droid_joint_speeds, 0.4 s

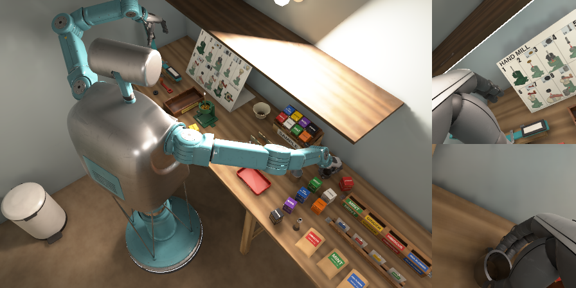R joints 81 63 -116 49 79 -26 52, 510 -667 831, 0 0 -100, 71 -70 0, 41, tips 16 17 124, 24 73 125, 7 73 125. L joints 131 58 -98 112 85 -81 54, 495 263 1201, 0 0 -100, -100 0 0, 96, tips 15 12 123, 21 -106 124, 4 -106 125. Torso joints 325. Base. Camera -390 -663 2069, 49 33 -81, 56 -83 -1

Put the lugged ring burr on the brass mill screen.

[0.37, 0.27, 0.02, 0.60, -0.50, -0.38, 0.36, 0.73, 0.001, -0.007, 0.003, 0.001, 0.003, 0.000, 0.001, 0.001, 0.001, 0.00, 0.00, 0.00, 0.00, 0.00, 0.00, 0.00, 0.00, 0.000, 0.000, 0.000, 0.000, 0.000, 0.000, 0.000, 0.000, 0.000, 0.000, 0.000, 0.000, 0.000]
